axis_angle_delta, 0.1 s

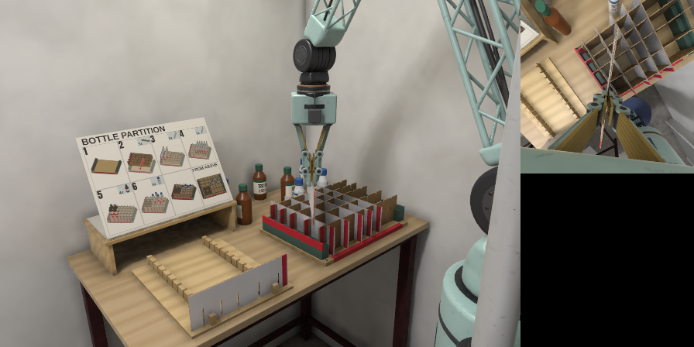R 587 -36 238, 0 3 -100, -66 -75 -2, 1. Camera -199 757 620, 75 -58 -31, -62 -78 -4

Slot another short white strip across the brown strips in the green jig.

position: 1.0 -5.6 0.3; rotation: -0.19 0.01 0.98 8.2; gripper: 0.0
